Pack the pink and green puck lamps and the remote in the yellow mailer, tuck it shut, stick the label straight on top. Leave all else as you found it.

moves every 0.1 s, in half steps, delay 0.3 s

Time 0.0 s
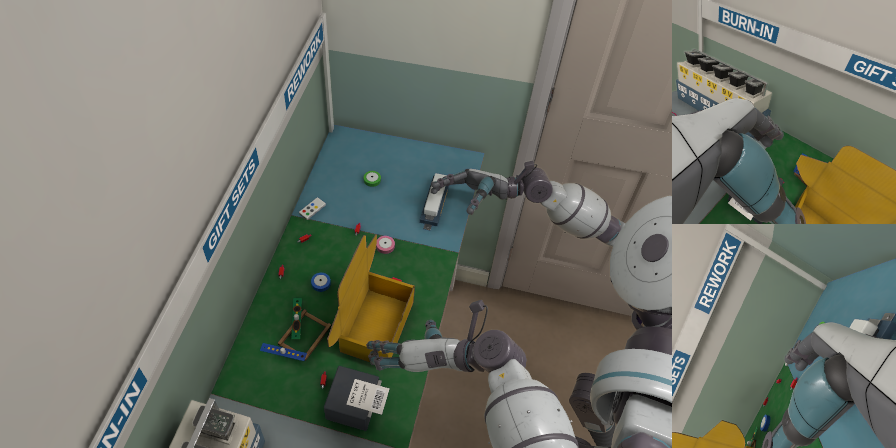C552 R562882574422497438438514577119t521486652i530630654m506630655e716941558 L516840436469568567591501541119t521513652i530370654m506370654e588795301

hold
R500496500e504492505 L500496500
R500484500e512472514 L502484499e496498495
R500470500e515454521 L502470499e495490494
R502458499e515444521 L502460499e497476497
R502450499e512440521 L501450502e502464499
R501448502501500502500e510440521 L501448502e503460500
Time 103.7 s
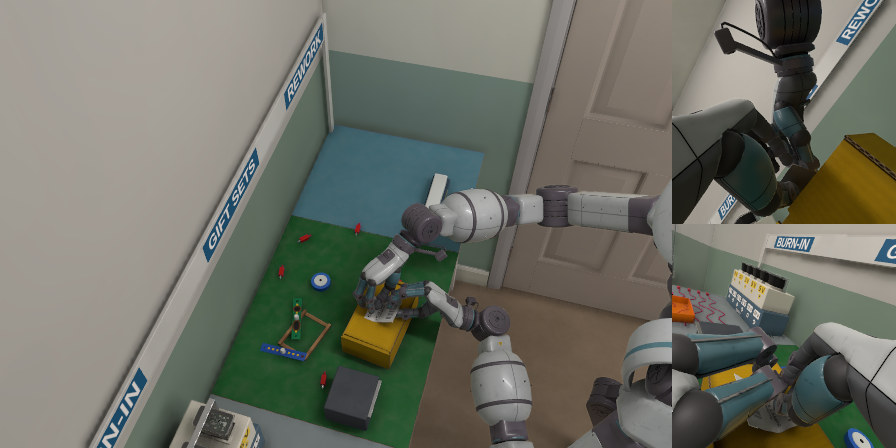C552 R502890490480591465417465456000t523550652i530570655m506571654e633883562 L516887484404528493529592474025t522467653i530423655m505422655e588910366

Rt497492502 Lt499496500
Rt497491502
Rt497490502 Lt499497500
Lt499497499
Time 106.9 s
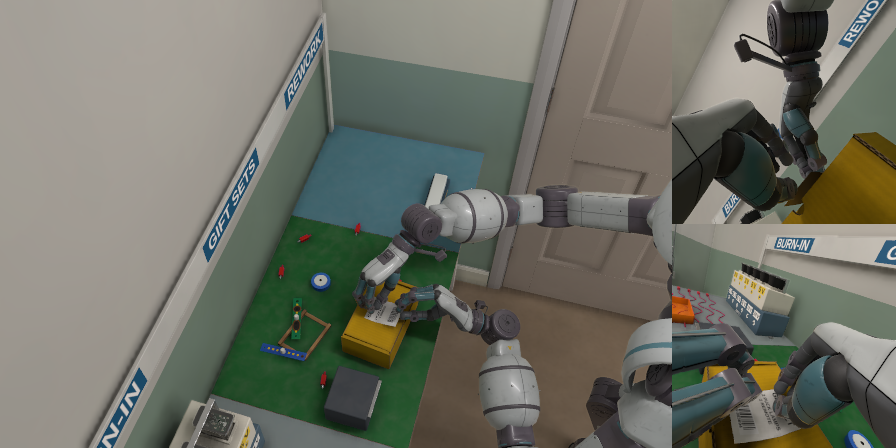C552 R501890489480591464417465456003t521547653i530570655m506571654e633883562 L522887481404528493529592474018t522461653i530423655m505422655e591910363

R497490500 L514490470502498493500t500509500i500491500m500491500
R499482498500498497500t498488502 L514480451504500489500t500509500i500492500m500492500e506488458
R503478495498498494500t499494501 L514474436506500485500e506482445
R511482491494500490500t502507499 L514470430504498483500e509480443
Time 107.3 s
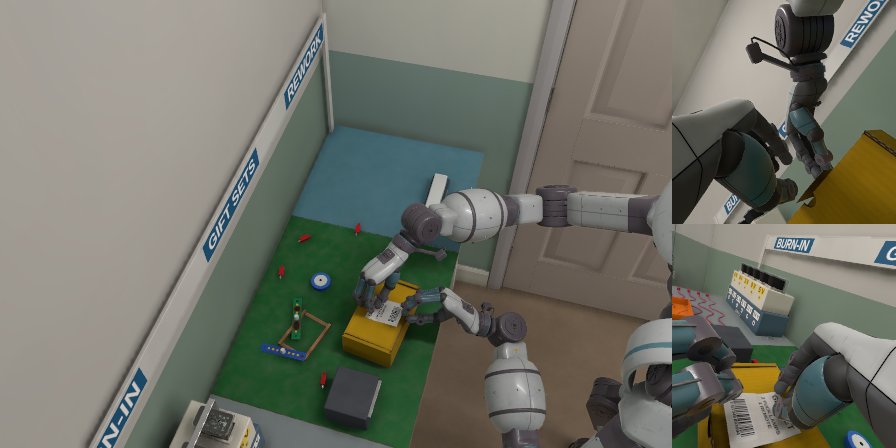C552 R501889490480591465417465456009t519541654i530570655m506571654e633882562 L525886478405530493531592474023t521464653i530420655m505420655e593911360

R521494490493500482500t504514498 L515472437504498486500t500501500e510482450
R526500491491500477500t504514498 L511478451504498489500e506484461
R526504491489500475500t502509498 L505488469504498492500
R523504491490500479500t501504499 L502494487
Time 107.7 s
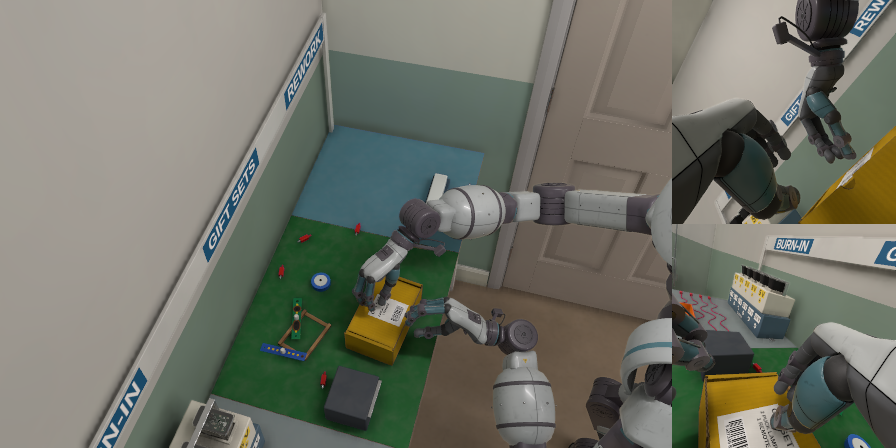C552 R502885488484591463416468456018t518531656i530570655m506571654e631880562 L528882466409540494540589477040t521472653i530412655m505412655e594908350

R518506493494500484500
R509510495497500490500
R505516496498498494500
R502520499
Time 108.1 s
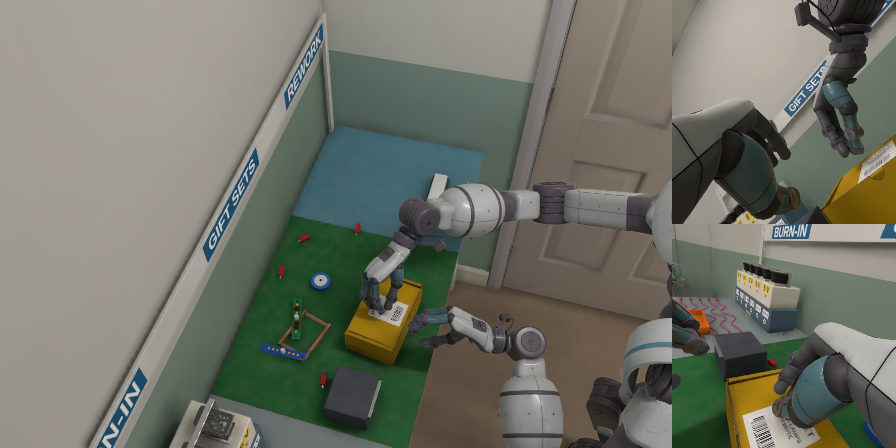C552 R508885486499590456412479459004t521545653i530570655m506571654e630880563 L530879458411546494546587480040t521473653i530412655m505412655e595905344

R500520500
R500518500
R501514502
R501510502
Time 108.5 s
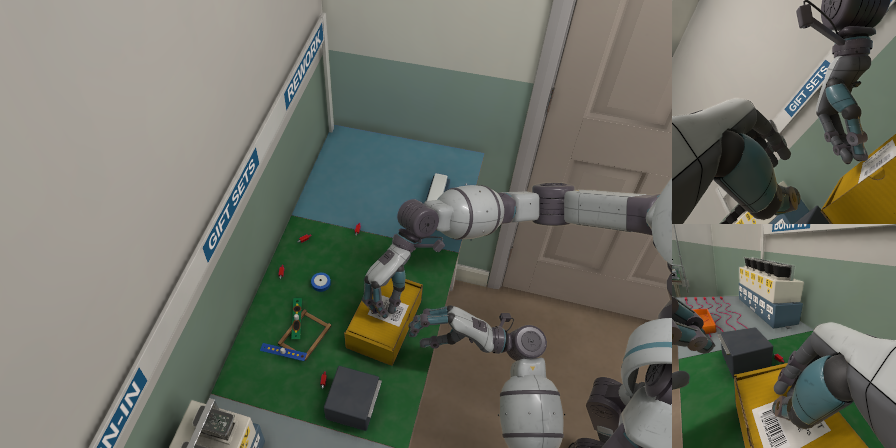C552 R510888485504589454411483458004t521545653i530570655m506571654e630880562 L530878458411546494546587480040t521473653i530412655m505412655e595905344

R503510500503500503500
R504512499506500513500
R506512498510502521500m499500501
R507510499511502525500
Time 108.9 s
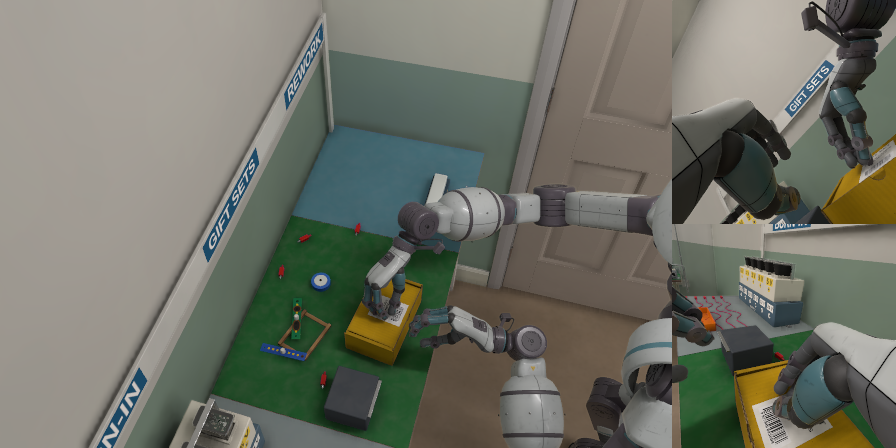C552 R510890485503589454411482458004t521545653i530570655m506571654e631881561 L530878458411545494546587480040t521473653i530412655m505412655e595905344

R504510499510500521500
Rm500499501 L497502500
R499500498t498498500m500499500
R497482500t497497501
